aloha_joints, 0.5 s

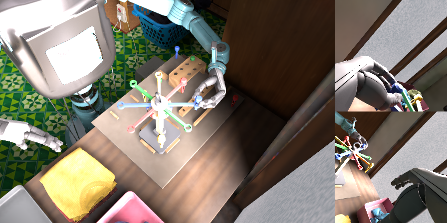R joints 58 86 -33 124 101 -50 -3, 447 -283 353, 26 22 -94, 72 61 34, 96, tips 15 -12 123, 21 106 124, 4 106 125. L joints 56 47 -48 74 141 -42 10, 600 185 274, -10 -99 -8, -99 10 7, 15, tips 16 -32 124, 21 -63 126, 4 -59 125. Torso joints 321. Base. Camera 879 -238 991, -37 37 -85, 68 73 2
[0.969, 0.818, -0.831, 1.300, 2.455, -0.740, 0.169, 0.15, 0.016, -0.032, 0.124, 0.021, -0.063, 0.126, 0.004, -0.059, 0.125, 1.016, 1.504, -0.578, 2.165, 1.762, -0.870, -0.048, 1.00, 0.015, -0.012, 0.123, 0.021, 0.106, 0.124, 0.004, 0.106, 0.125, 0.321, 0.000, 0.000, 0.000]

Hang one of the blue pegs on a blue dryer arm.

[0.970, 0.820, -0.831, 1.303, 2.452, -0.740, 0.173, 0.19, 0.017, -0.030, 0.124, 0.021, -0.064, 0.126, 0.004, -0.062, 0.125, 1.017, 1.503, -0.576, 2.165, 1.761, -0.872, -0.047, 1.00, 0.015, -0.012, 0.123, 0.021, 0.106, 0.124, 0.004, 0.106, 0.125, 0.321, 0.000, 0.000, 0.000]
